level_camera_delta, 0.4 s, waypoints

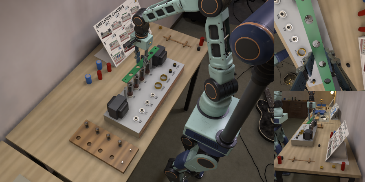R 20 983 971, 0 100 1, -81 0 58, 33. Base. Camera 2040, 0 79 62, 100 0 0

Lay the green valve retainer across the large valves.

R489505483500491500489 B500500500
